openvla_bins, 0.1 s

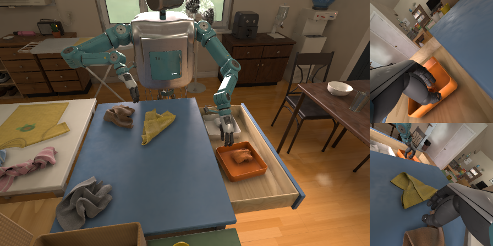R -269 -130 1050, 4 82 57, 54 46 -70, 24, tips 15 27 125, 21 67 125, 4 67 125. L 206 95 1005, 2 83 56, -28 -53 80, 30, tips 15 -24 124, 21 -69 126, 4 -69 125. Base. Camera 785, 1 -78 -63

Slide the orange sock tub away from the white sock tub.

128 128 128 128 128 128 65 128 128 128 128 128 128 128 128 128 127 133 131 128 128 128 80 128 128 128 128 128 128 128 128 128 128 128 128
